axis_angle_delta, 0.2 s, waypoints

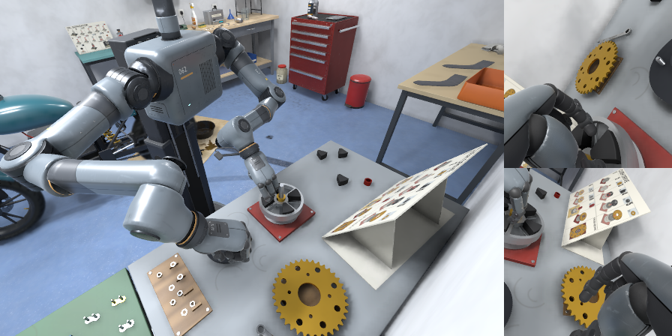R 500 -420 190, 0 0 -100, 77 64 1, 20, tips 17 21 124, 26 72 125, 6 44 75, -13 40 66. L 459 -164 111, 21 15 -97, -80 59 -8, 16, tips 17 -24 124, 26 -69 125, 6 -44 74, -13 -40 67. Base. Camera 689 -622 668, -39 65 -66, 88 47 -6

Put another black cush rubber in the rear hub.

right position: 0.0 0.0 0.0; rotation: -0.28 -0.18 -0.94 0.4; gripper: 2.1; thumb: -0.1 0.0 0.0; index: 0.0 0.0 0.0; middle: 0.0 0.0 -0.1; ring: 0.0 0.0 0.0
left position: 0.0 0.0 0.0; gripper: 0.8; thumb: 0.0 -0.6 0.0; index: 0.0 0.6 0.0; middle: 0.0 0.0 0.0; ring: 0.0 0.0 -0.1
base: 0.0 0.0 0.0
